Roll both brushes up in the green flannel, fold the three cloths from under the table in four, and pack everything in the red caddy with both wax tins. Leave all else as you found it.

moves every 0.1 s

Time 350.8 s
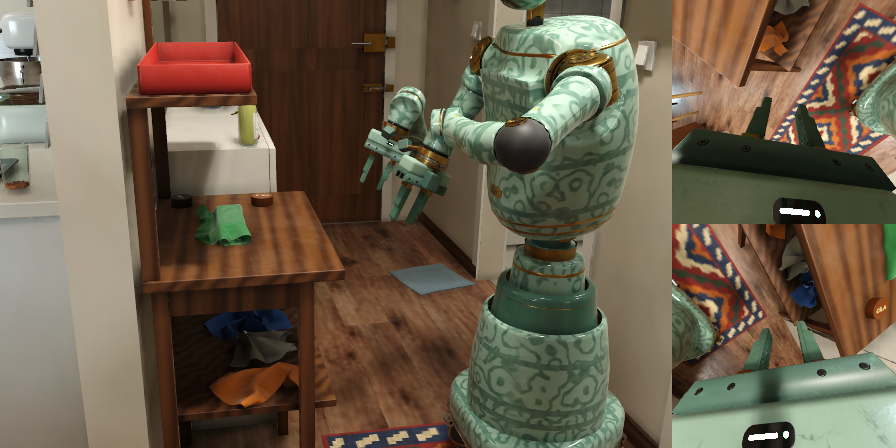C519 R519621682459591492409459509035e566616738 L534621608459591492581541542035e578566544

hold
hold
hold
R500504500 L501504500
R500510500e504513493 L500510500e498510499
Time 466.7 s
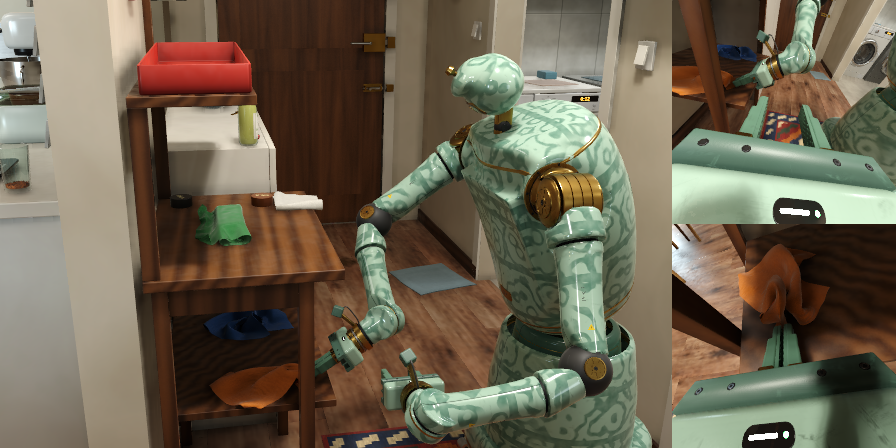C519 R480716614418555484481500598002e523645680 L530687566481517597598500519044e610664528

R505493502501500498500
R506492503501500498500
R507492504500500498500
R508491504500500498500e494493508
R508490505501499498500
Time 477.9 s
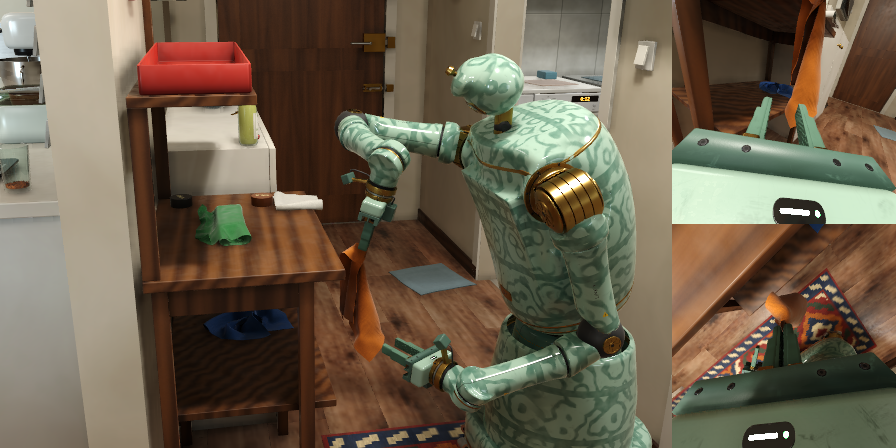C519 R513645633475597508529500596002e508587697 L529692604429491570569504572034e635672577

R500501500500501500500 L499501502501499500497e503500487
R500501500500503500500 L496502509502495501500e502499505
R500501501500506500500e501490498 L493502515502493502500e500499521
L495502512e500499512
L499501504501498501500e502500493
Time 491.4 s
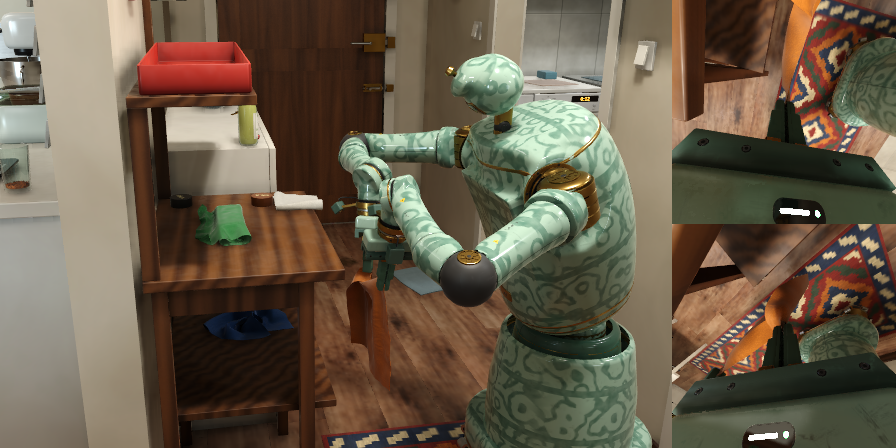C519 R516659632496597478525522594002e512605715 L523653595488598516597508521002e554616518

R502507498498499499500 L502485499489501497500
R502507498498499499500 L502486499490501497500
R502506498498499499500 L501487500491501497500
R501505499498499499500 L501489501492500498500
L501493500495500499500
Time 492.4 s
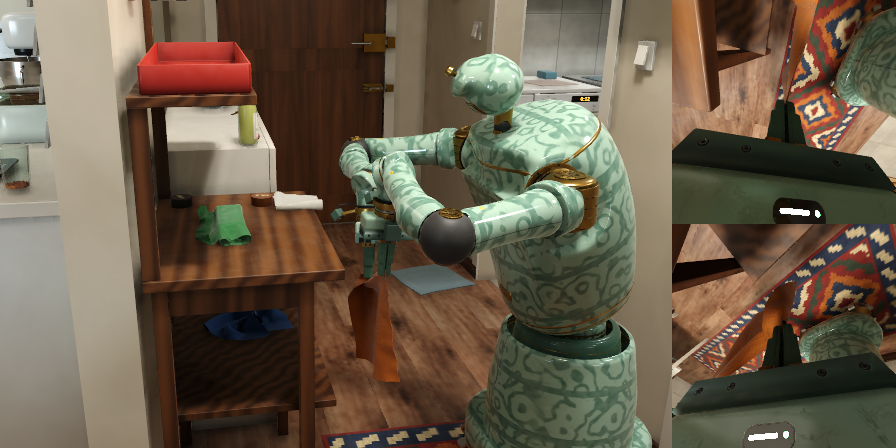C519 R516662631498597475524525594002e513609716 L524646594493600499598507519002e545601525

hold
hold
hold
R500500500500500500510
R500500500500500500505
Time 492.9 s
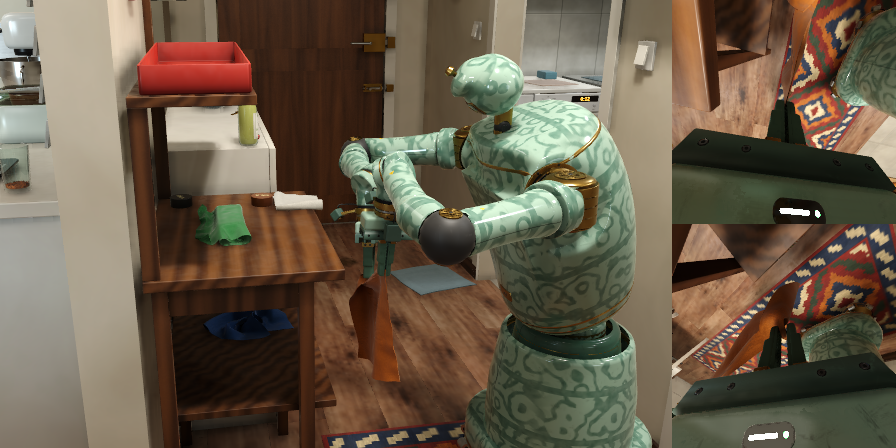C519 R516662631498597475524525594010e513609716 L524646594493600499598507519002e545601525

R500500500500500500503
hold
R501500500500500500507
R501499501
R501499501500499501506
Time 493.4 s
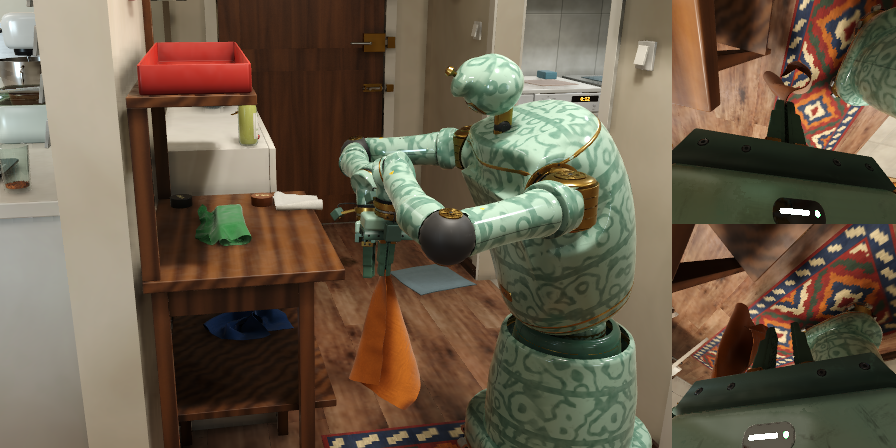C519 R516662631498597475524525594020e513609716 L524646594493600499598507519002e545601525

R500498501
R500498501499497501500
R500497504498495501500
R500497507497493501504 L501500500499500500500
R499496510497492502500
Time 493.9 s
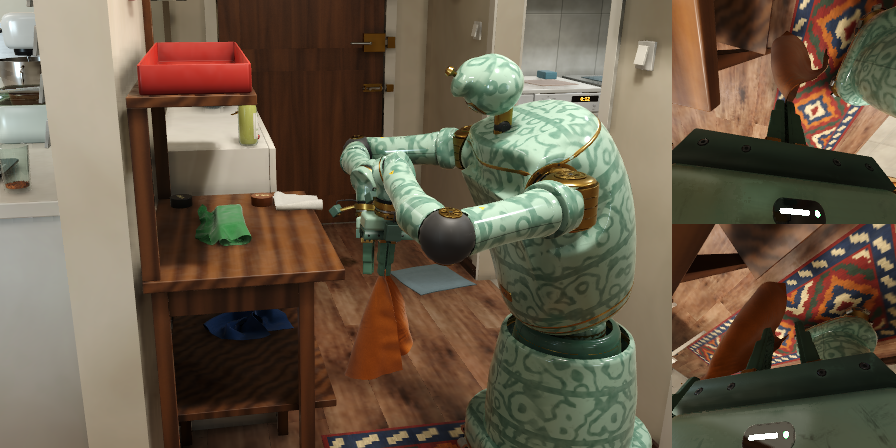C519 R516660632498596472517528595030e514609719 L524646594493600499598507519002e545601525

R498495512497491502500
R498494513496491502500
R499495512496491502504
R499497511496490503500 L500500501499500500500
R499500509495489504500 L500500500498500500500
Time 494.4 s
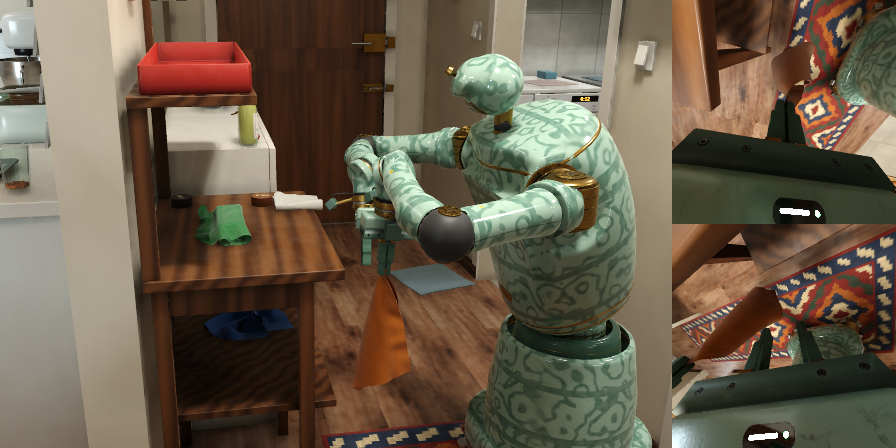C519 R515657639499594465498535594034e519610729 L524646594493600497598507519002e545600526

R499501508493488505500 L500500501497500499500
R500503507492487506500 L501501501496500499500
R500504506491487507500 L501500501496499499500
R500506506491486507503 L501500500496499499500
R500507506491486507500 L501500500496500498500
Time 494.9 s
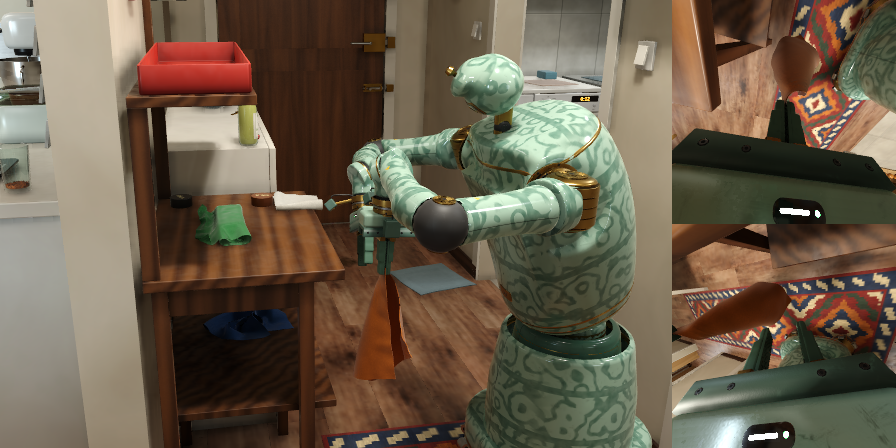C519 R515659643499587452471546584037e527614739 L524645594496599491598506519002e543597529

R500508506491486508500 L500500500496500499500
R500509506491485508500 L500499501496500499500
R500509506491485508500 L501499501495500499500
R500510505491485507500 L501499501495500499500
R500510504491485507500 L501499501496500499500
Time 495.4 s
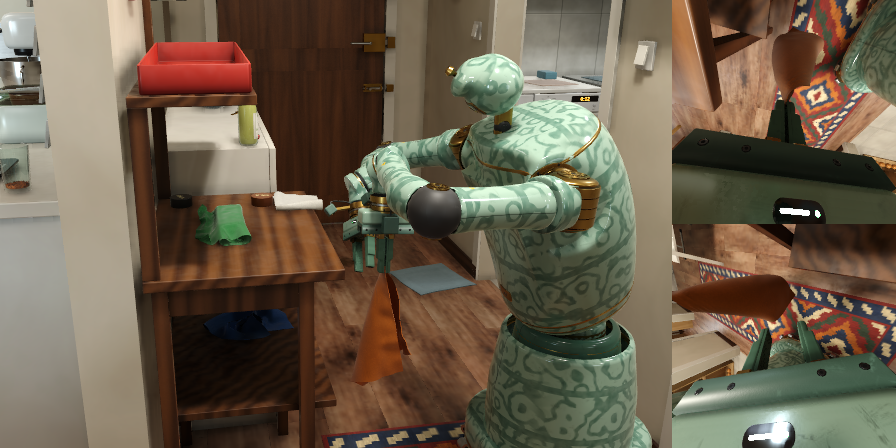C519 R514664646503579438445552565037e536618747 L524645595498598483598506519002e541592533

R500511503491485508500 L501499501496500499500
R500511503490486508503 L500499501496500499500
R501511503490486508500 L501500501496500498500
R501511502491486508500 L500500501496500499500
R500510500491487509500 L501500501496500499500
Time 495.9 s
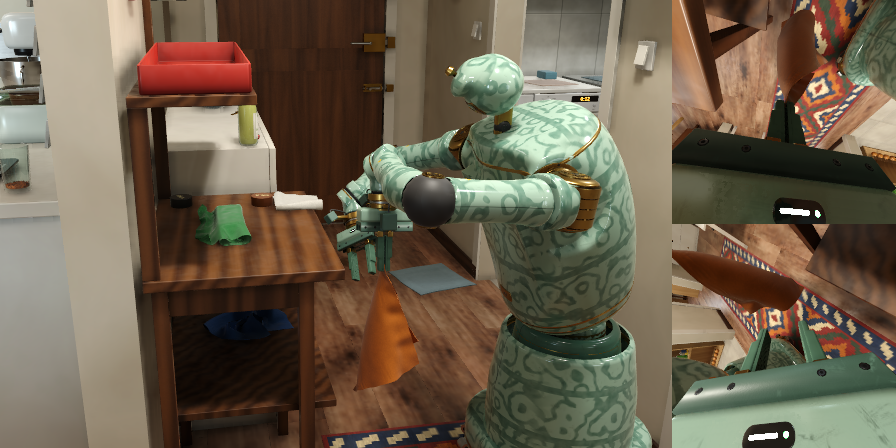C519 R514669647509569428424552539040e542622750 L524644595500597476598505519002e539589537

R501510500490489509500 L501499501496500499500
R501510499489491509500 L500499500496499499500
R501510499489493509500 L501500500496500499500e497497509
R501510498490494510500 L501501500496500499500
R501510497490495510500 L501500501497500499500
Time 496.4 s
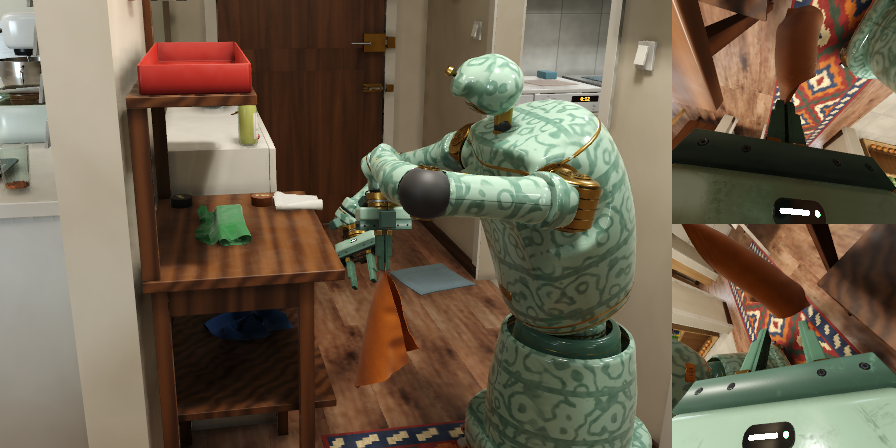C519 R514674646510556418411543518040e546627751 L524644595502595469598504519002e537586541

R501510497489495510500 L500500501497500499500
R501510496489495509500 L500500500497500499500
R501510496490495509500
R501510495491495509500 L501501500499500500500
R502510495491495509500 L501501500
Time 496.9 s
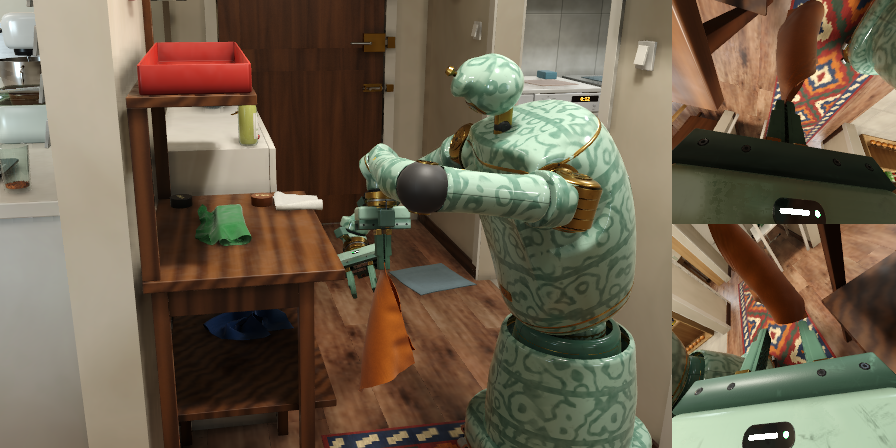C519 R515679644511542410405530503040e550635749 L524644595503594465598504519002e537585544

R502509495491495508500
R501509495491495508500e505515492
R501509494491495508500e504515491
R501509494492496507500
R502510494493496507500
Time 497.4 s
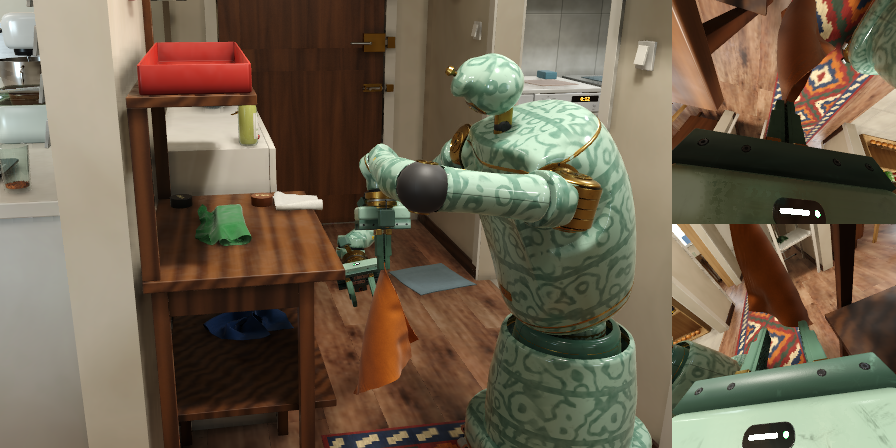C519 R515683642514531406402517491040e553644744 L524644595503594465598504519002e537585544

R502509494493496507500
R502508494493497506500
R501508494493497506500
R501507494494497506500
R502507495495497505500
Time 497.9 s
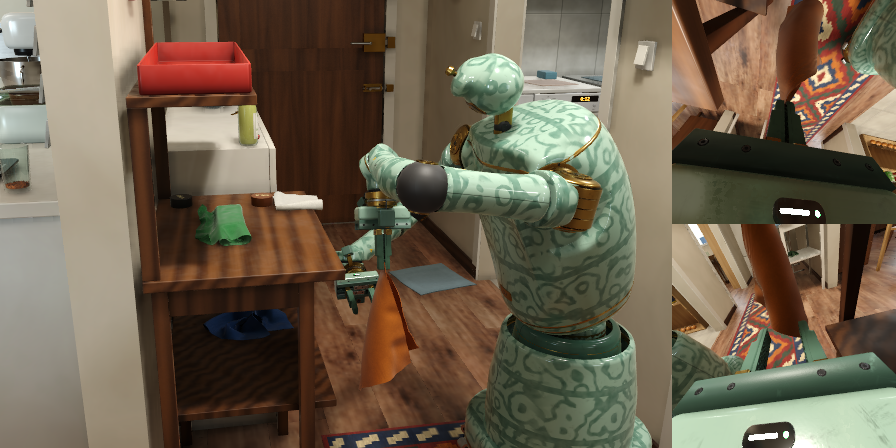C519 R516687638518520404402503483040e555652738 L524644595503594465598504519002e537585544

R502506496496498504500
R501504497497499503500
hold
hold
hold
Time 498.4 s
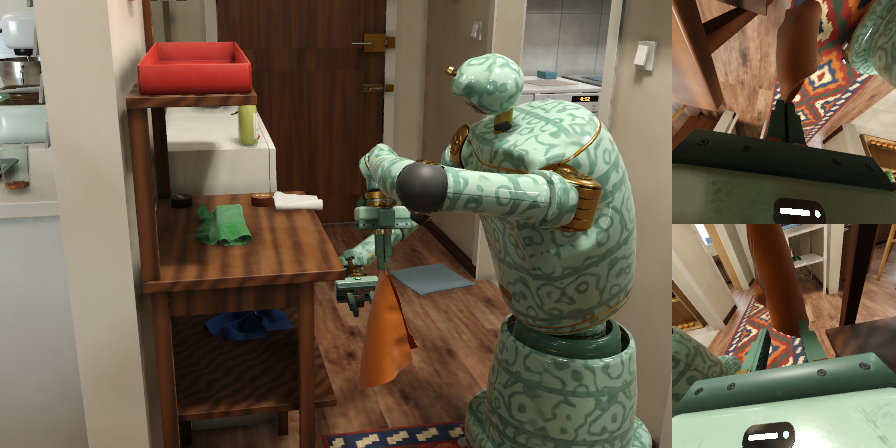C519 R516689637518517403402499481040e556654736 L524644595503594465598504519002e537585544

hold
hold
hold
hold
hold
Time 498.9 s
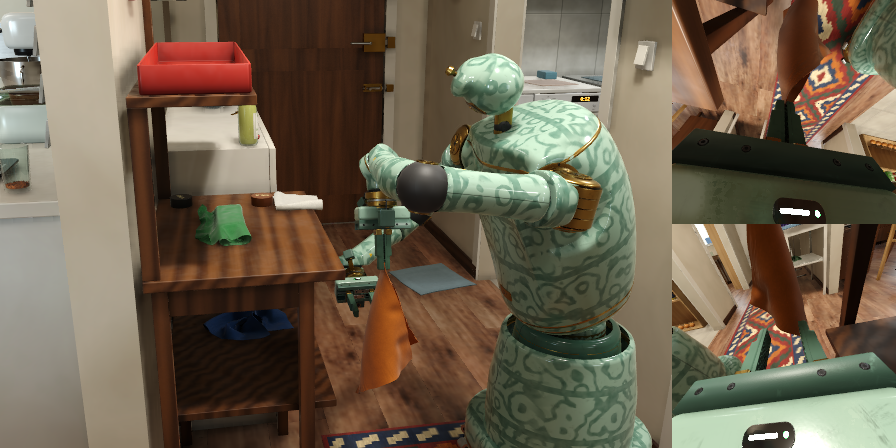C519 R516689637518517403402500481040e556654736 L524644595503594465598504519002e537585544

hold
hold
hold
hold
hold
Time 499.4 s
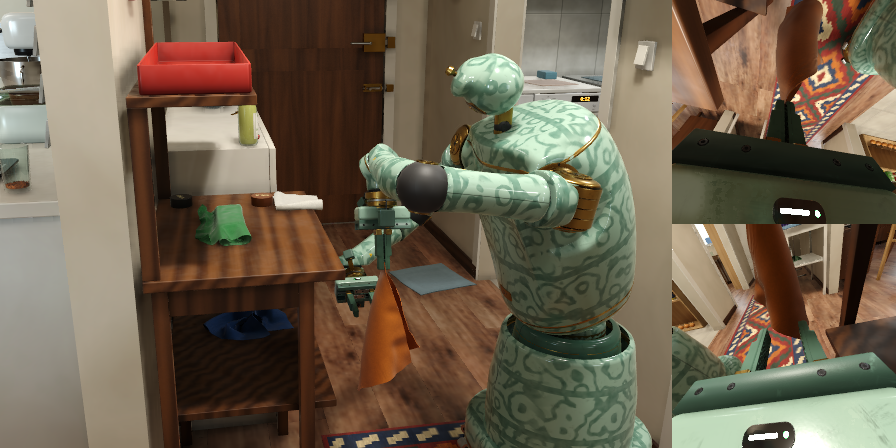C519 R516689637518517403402500481040e556654736 L524644595503594465598504519002e537585544

hold
hold
hold
hold
hold
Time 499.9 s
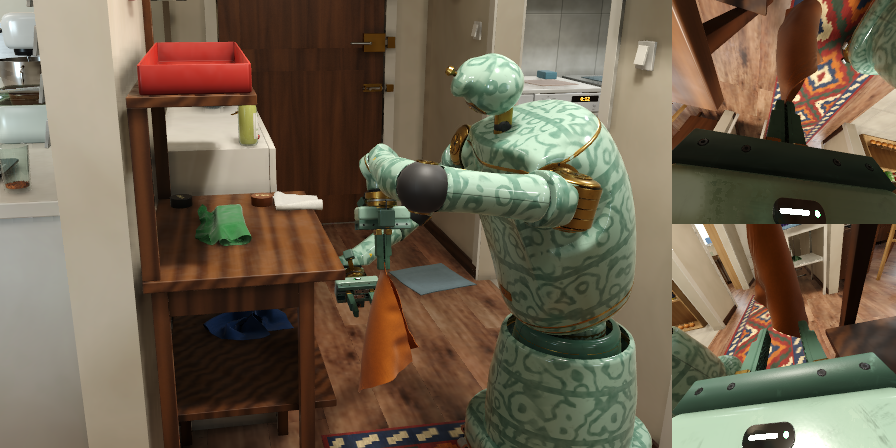C519 R516689637518517403402500481040e556654736 L524644595503594465598504519002e537585544

hold
hold
hold
hold
hold
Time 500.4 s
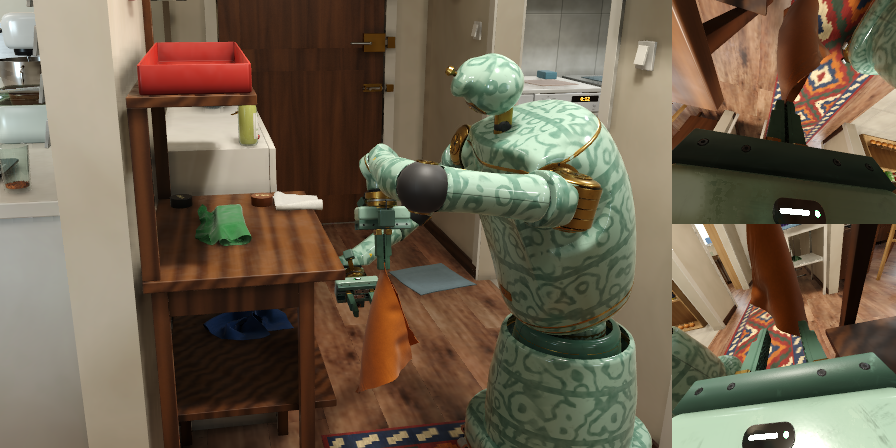C519 R516689637518517403402500481040e556654736 L524644595503594465598504519002e537585544

hold
hold
hold
hold
hold
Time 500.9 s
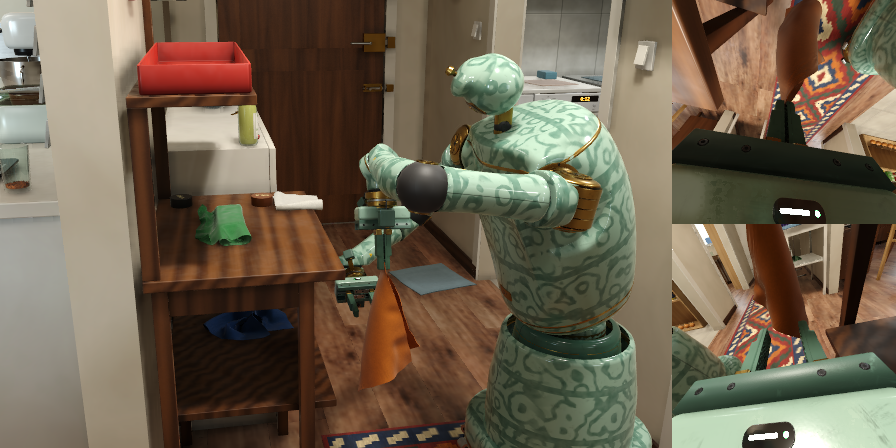C519 R516689637518517403402500481040e556654736 L524644595503594465598504519002e537585544

hold
hold
hold
hold
hold
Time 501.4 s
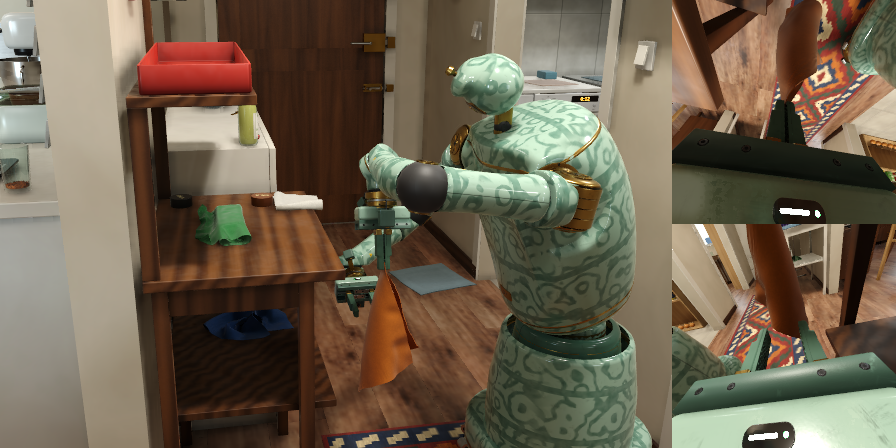C519 R516689637518517403402500481040e556654736 L524644595503594465598504519002e537585544

hold
hold
hold
hold
hold
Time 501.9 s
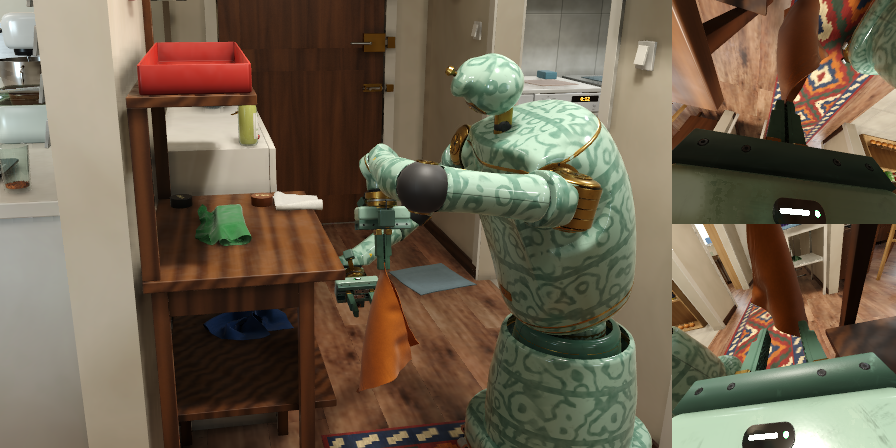C519 R516689637518517403402500481040e556654736 L524644595503594465598504519002e537585544

hold
hold
hold
L501501500500498500500
L501501501500495500500
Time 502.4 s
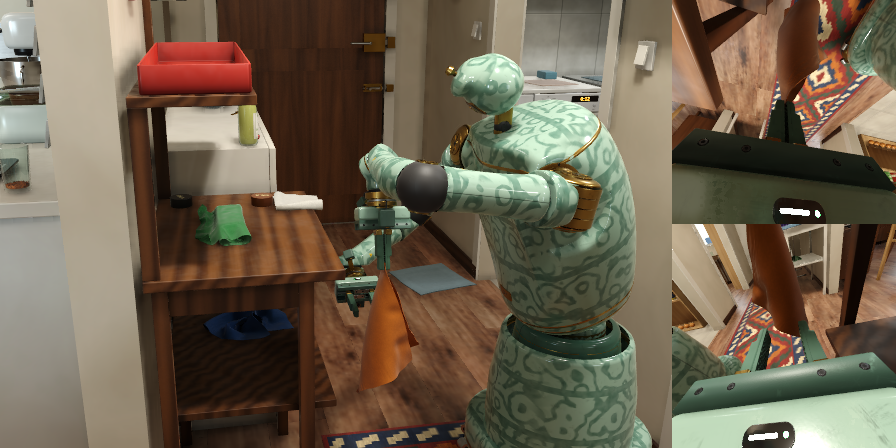C519 R516689637518517403402500481040e556654736 L524644595504594465598504521002e537584544

L501500501500493500500
L500500501500493500500
L501500500500493500500
L501501501500492500500
L501501501500491500500
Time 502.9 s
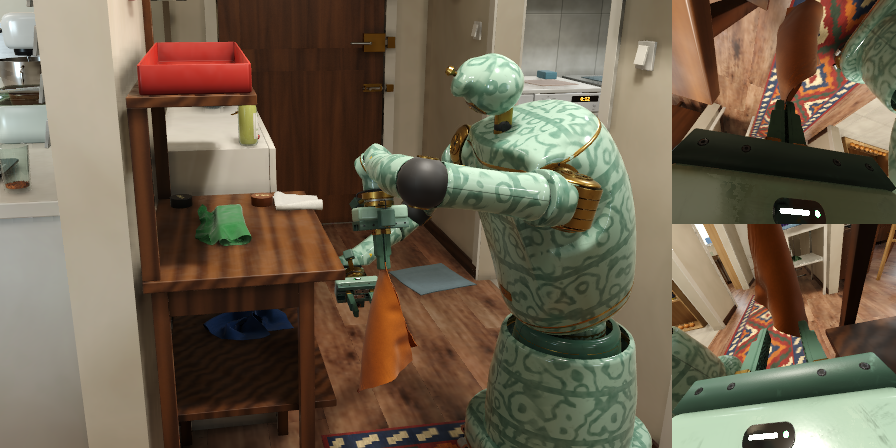C519 R516689637518517403402500481040e556654736 L524644596509594466594504534002e537583545

L501500501500491500500
L501500501500491500500
L501501501500490500500
L501501501500489500500
L501500501501489500500
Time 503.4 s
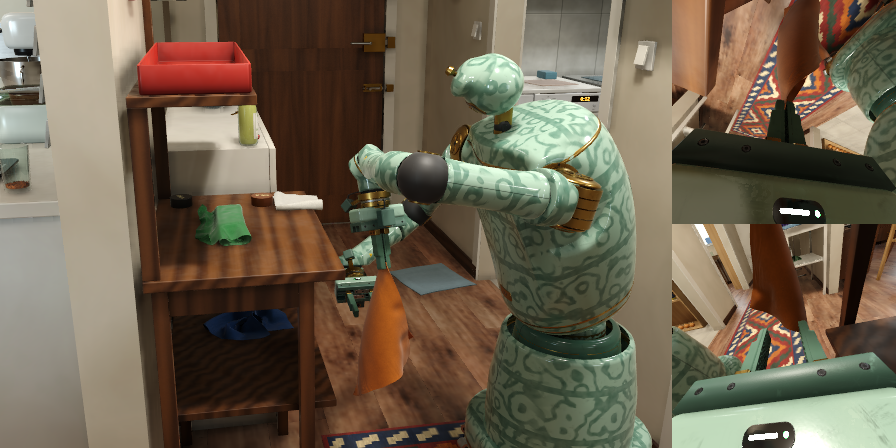C519 R516689637518517403402500481040e556654736 L524643596515594468586504551002e537581545

L501500501500489500500
L501500501500489500500
L501501501500488500500
L501501501500488500500e501499498
L501500501500488500500
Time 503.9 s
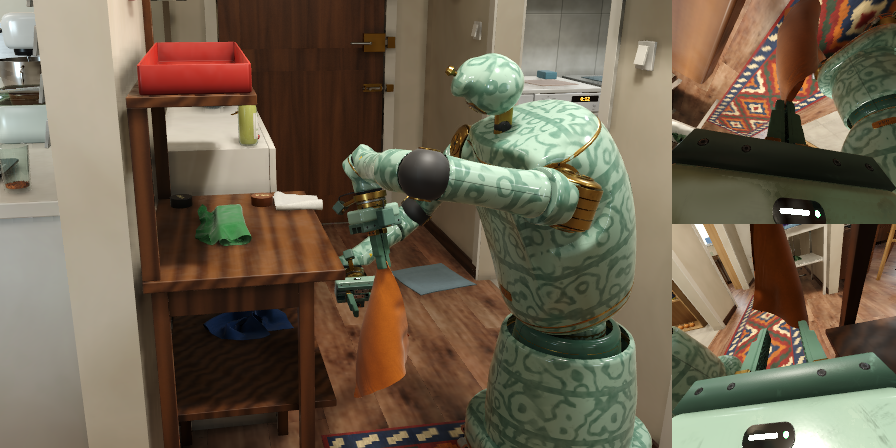C519 R516689637518517403402500481040e556654736 L524643597520594472575504566002e537579545

L501500502500488500500
L501500502500487500500
L501501501500487500500
L501501501500487500500
L502500501501487500500
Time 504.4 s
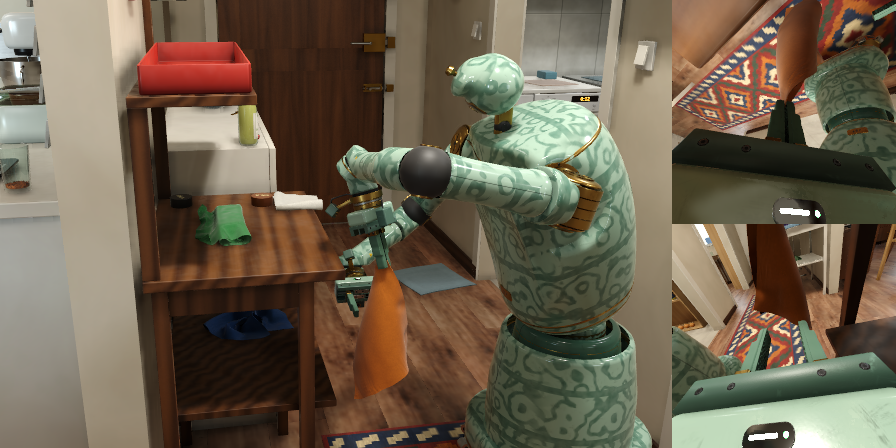C519 R516689637518517403402500481040e556654736 L525643598526594477558504581002e538578545

L502500501500487500500
L501500501500487500500
L501501502500487500500
L501500502500487500500
L501500501500487500500
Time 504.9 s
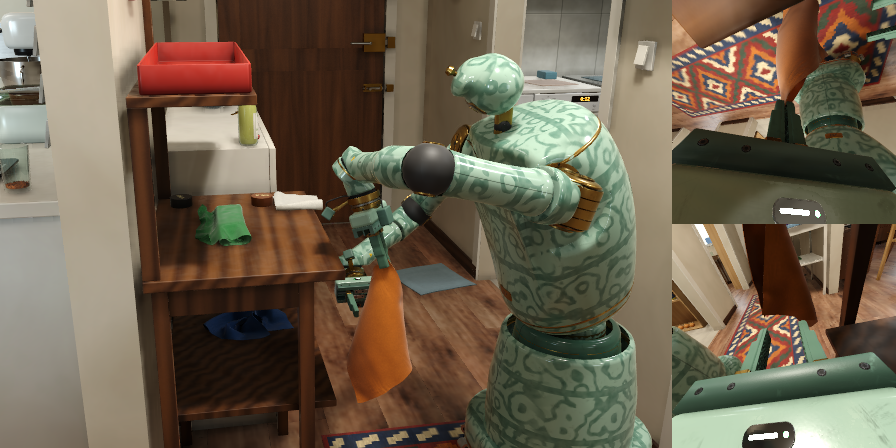C519 R516689637518517403402500481040e556654736 L525643598531594484538504593002e539577544

L501500501500487500500
L501501501500487500500
L501501501500487500500
L501500501500488500500
L501500501500488500500
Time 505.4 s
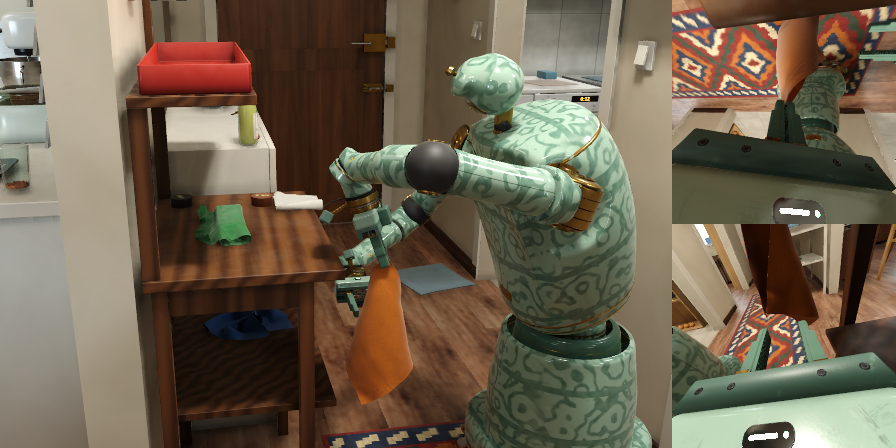C519 R516689637518517403402500481040e556654736 L525643599534594492514504599002e540575542

L502500502500488500500e502500495
L502501501500488500500
L501501501500489500500
L501500501500489500500
L501500501500490500500
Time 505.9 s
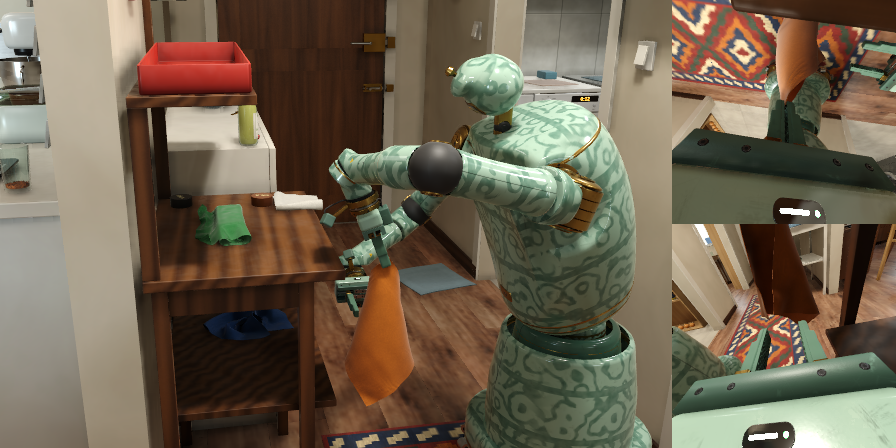C519 R516688637518517403402499481040e556654736 L526643600535594499493504600002e541575539

L501501501501490501500
L501501501501490501500
L501500501500490500500
L501500501500491500500
L501501501500492500500
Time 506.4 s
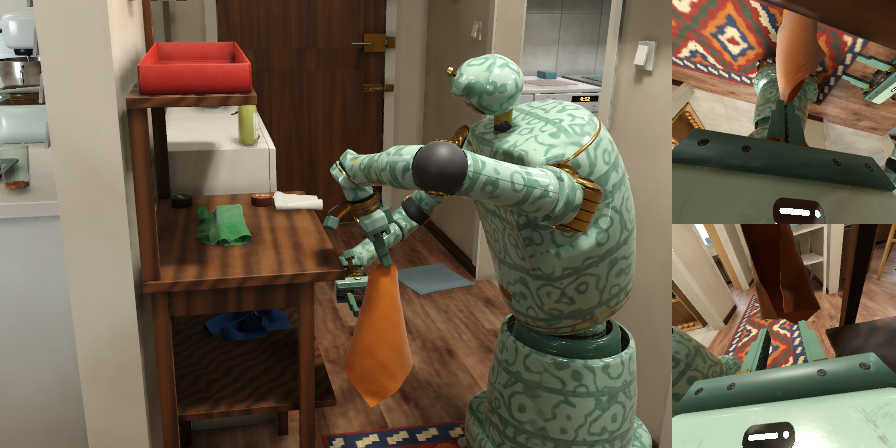C519 R516689637518517403402500481040e556654736 L526643600534594505476503597002e543574537

L501501501500492500500
L501500501500493500500
L501500501500493500500
L501500500500494500500
hold
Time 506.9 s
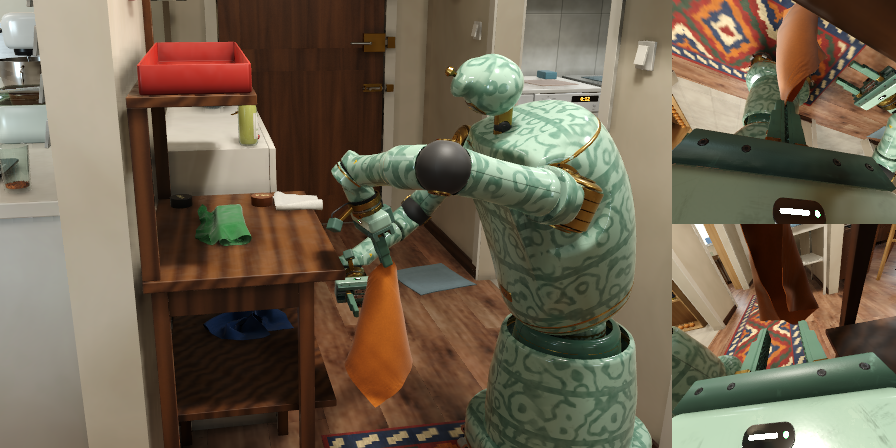C519 R516689637518517403402500481040e556654736 L526643600534594509465504593002e544574535

hold
hold
hold
hold
hold
hold
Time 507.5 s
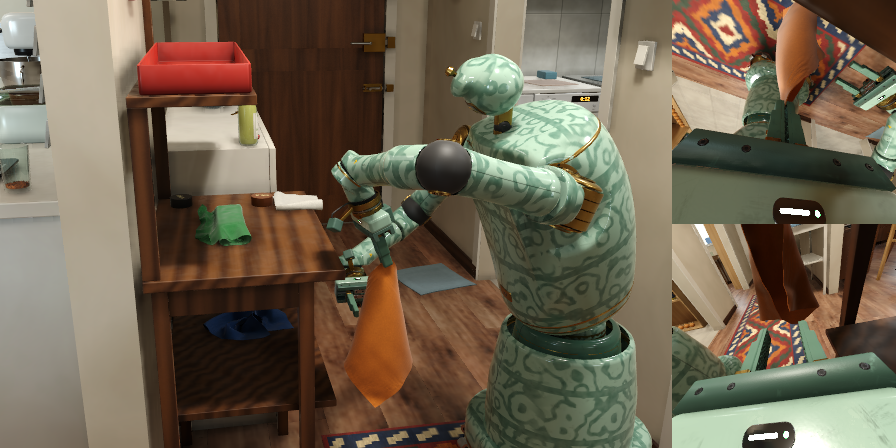C519 R516689637518517403402500481040e556654736 L526643600534594509465504593002e544574535

hold
hold
hold
hold
hold
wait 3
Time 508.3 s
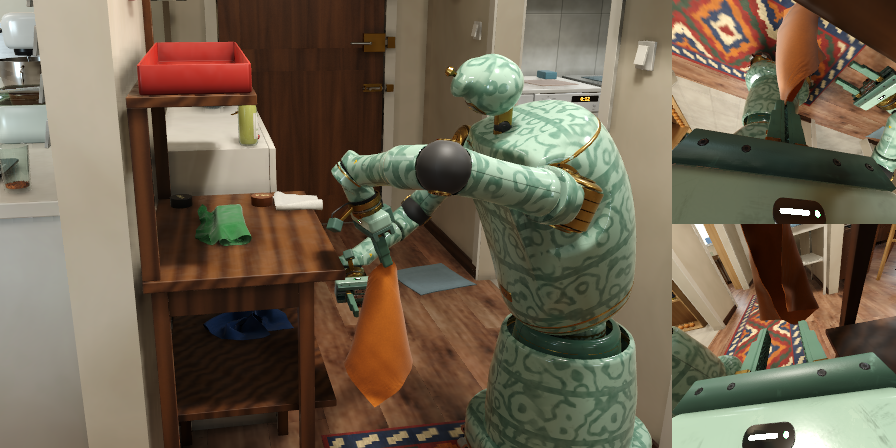C519 R516689637518517403402500481040e556654736 L526643600534594509465504593002e544574535

hold
hold
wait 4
R500501499499501500500e506504497
R500501498498503499497e510508496
R501502496497504499500
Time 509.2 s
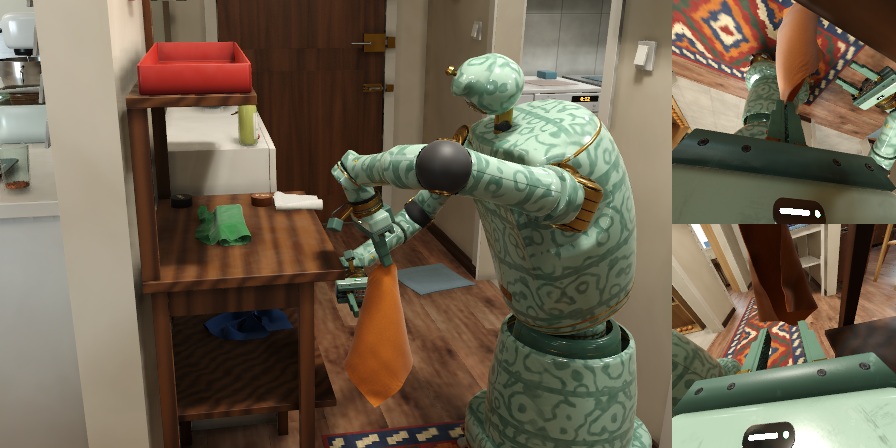C519 R516689637516516403401500484037e558656735 L526643600534594509465504593002e544574535

R501502495496505500500
R501501493496506500500
R502501492496507500500
R502502491495507500500e518512492
R502502490495507499496e520514489
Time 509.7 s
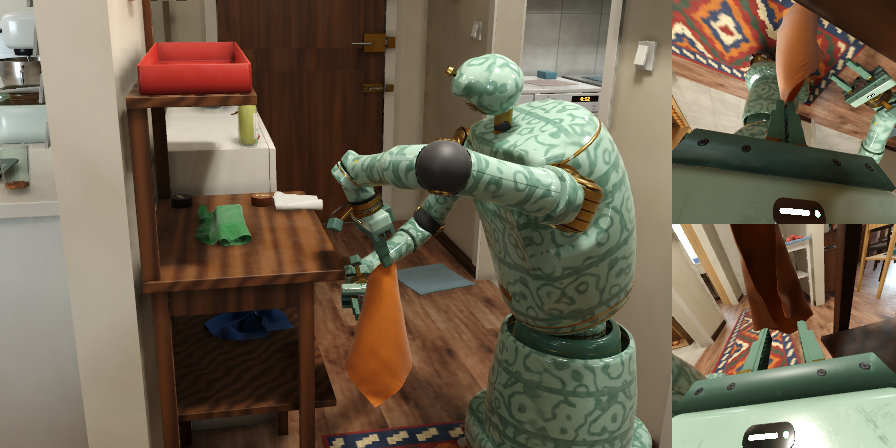C519 R517689632505508400400499494037e565661732 L526643600534594509465504593002e544574535

R502501489495507499500
R502501488495508500495
R502501487496507500500
R502501487497506499500
R501500486
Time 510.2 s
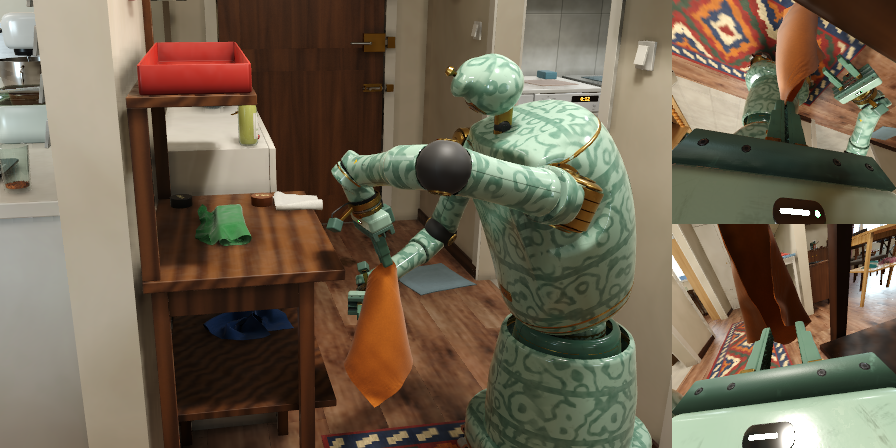C519 R518690626494501400400501506032e573667726 L526643600534594509465504593002e544574535

R501500485499501500500
R499500484
R499501485500500500497
R499501487
R500501489
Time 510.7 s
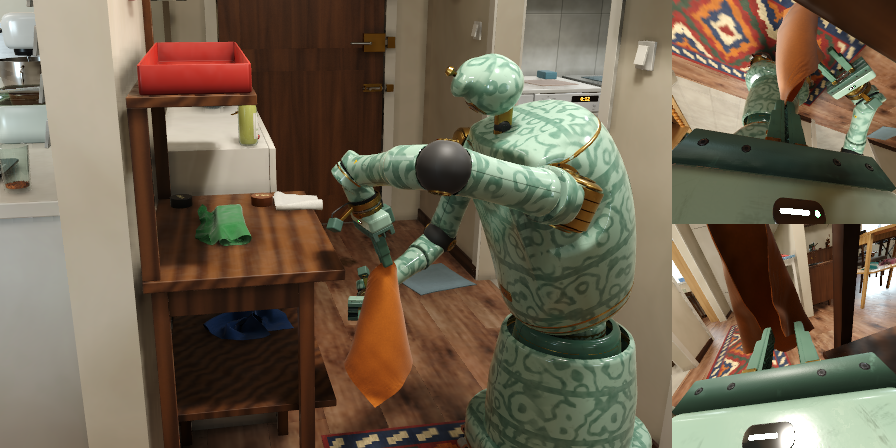C519 R517690618494500400400501506029e572669721 L526643600534594509465504593002e544574535

R500501493
hold
hold
hold
hold
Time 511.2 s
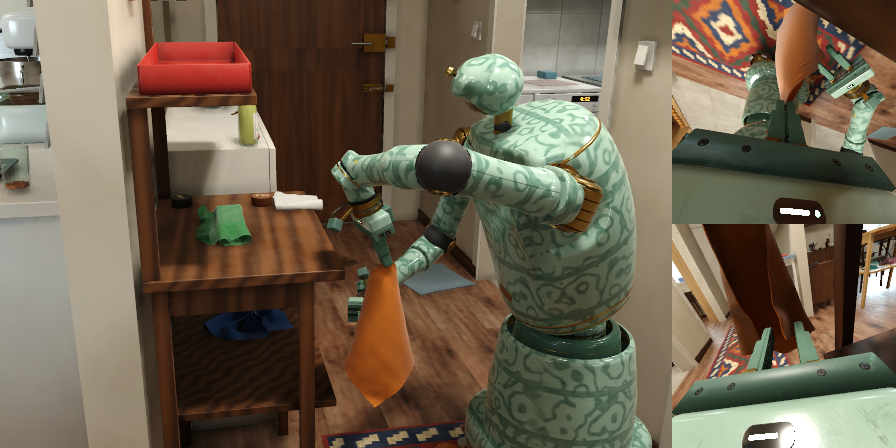C519 R517690617494500400400501506029e571670719 L526643600534594509465504593002e544574535

hold
hold
hold
hold
hold
R500500500500501501471
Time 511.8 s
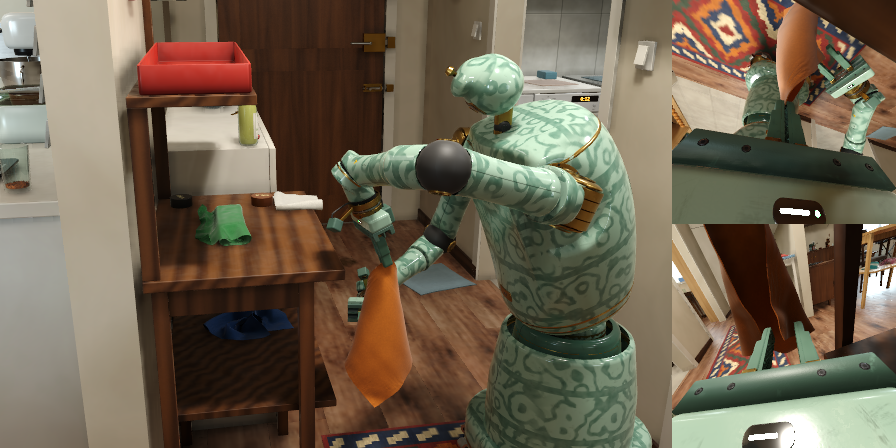C519 R517690617494500400400501506029e571669719 L526643600534594509465504593002e544574535

hold
hold
hold
hold
hold
hold
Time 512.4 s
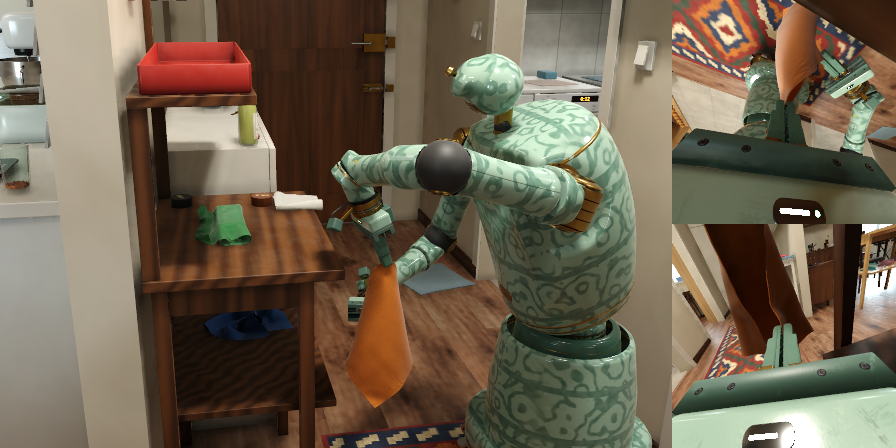C519 R517689617493500400400500507002e572670719 L526643600534594509465504593002e544574535

R500500502502500501500 L500502499500503501500
R500500503505500501500 L500503499500506502500
R500499503506500501500 L500504498500508503500
R500499503507499501500 L500504498500509503500
R500499504508499501500 L500504497501510503500
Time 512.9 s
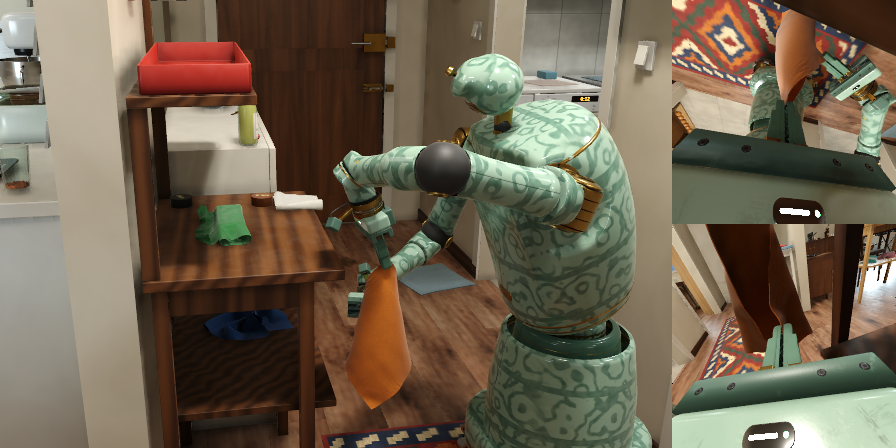C519 R517689618493508401400498507002e569667724 L526644600531595506475502597002e543575535

R500499505509499502500e482485518 L500504497501511503500
R500498505509499502500e480482519 L500505497501512504500
R500497506510499502500 L500505497501513504500
R500497506510499502500 L499505497500513504500
R500497506511499502500 L499506497500514504500
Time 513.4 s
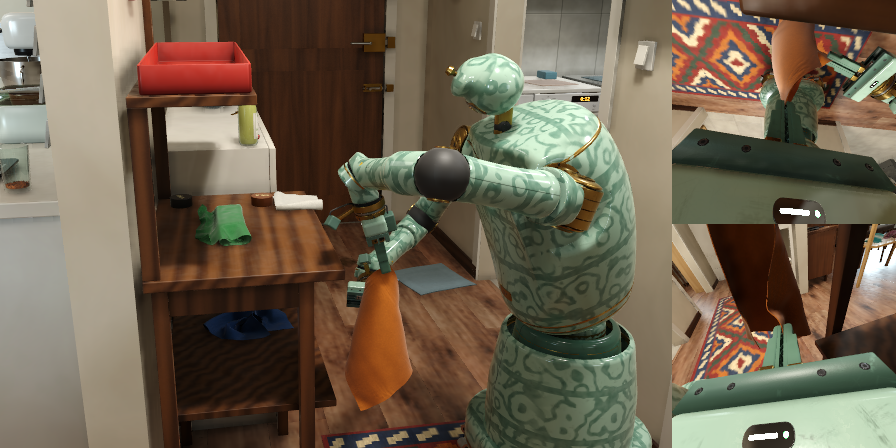C519 R517687621494523403400494505002e559658733 L526646598527596502494500600002e543577534

R500496506511498502500 L500506497501515504500
R500495507511498502500 L500506496501515505500
R500495507512498502500 L500506496501515505500
R500495508512499502500 L500506496501516505500
R499495509513499502500 L499507496501516505500
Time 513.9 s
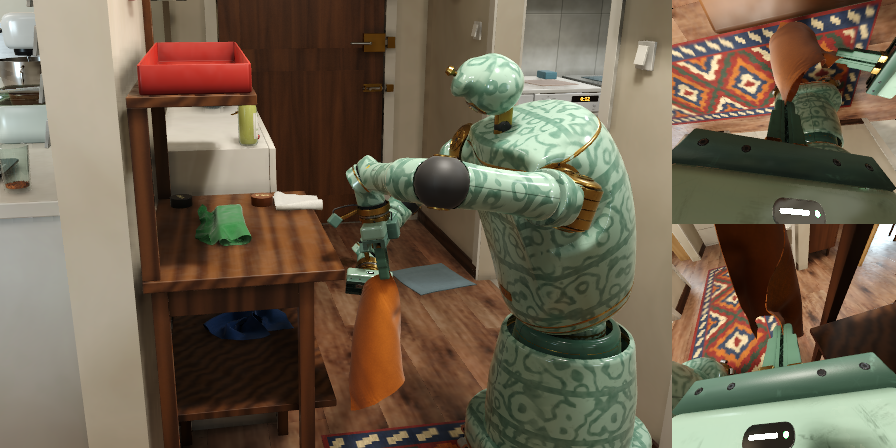C519 R516684625495544410401490501002e548646738 L525649596518598497524499597002e543580533

R498494510513499502500 L499507496501516505500
R498493510513499502500 L500507495501516505500
R498492511513499502500 L500507495501516505500
R498491511513499502500 L499507496501516505500
R498491511512499503500 L499508496500517505500
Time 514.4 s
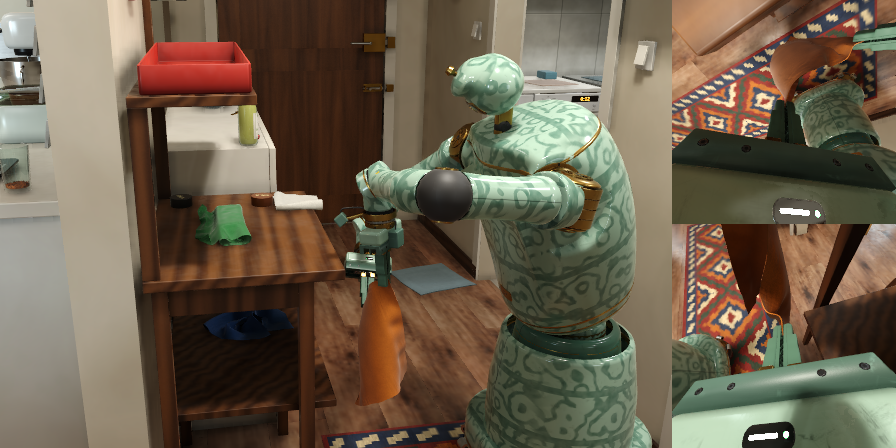C519 R515680630494563423401486497002e543640740 L524652594508600495551500586002e544585529

R498491510512499503500 L500508496500517505500
R499491509513499502500 L500507496501516505500
R499490507513499502500 L500507496501516505500
R499490506513499502500 L500507496501516505500
R499491506512498503500 L500507497501516505500
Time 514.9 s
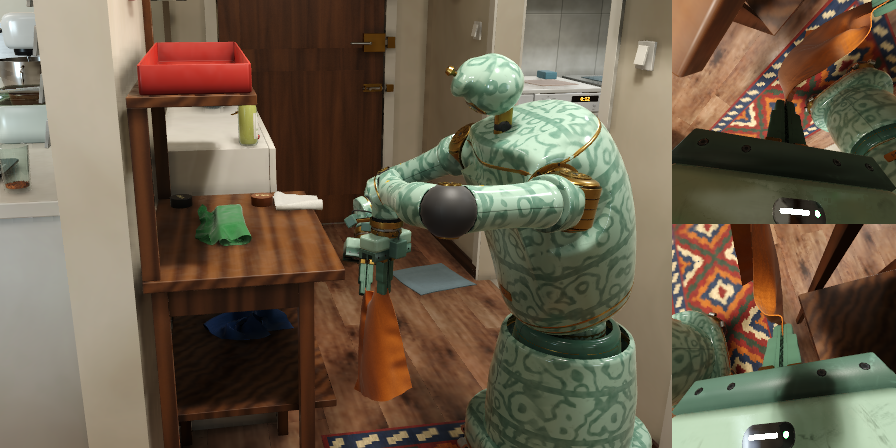C519 R514675634492577437402484493002e536635738 L524655592499600495572504570002e546590525

R500491505512498502500 L499507497501516505500e505514491
R500490505512499502500 L499507497501515505500e505514492
R500490505512499502500 L500507497501514504500e506512492
R500490504511499502500 L500506497501514504500e506510492
R500491503511499502500 L500506497500513504500e506510492
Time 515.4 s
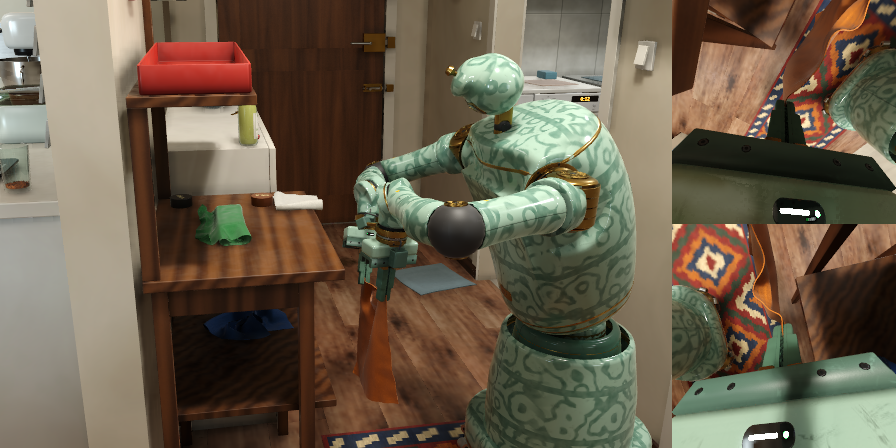C519 R514669637490589456402482487002e528629732 L524659590489599499589510545002e548597521

R500492503510499502500 L500506498500512504500
R500491503509499502500 L500505498501512504500
R500492502508499501500 L501505499501511504500
R500493501508499501500 L500505498501510503500
R500493502508499502500 L500504499500510503500
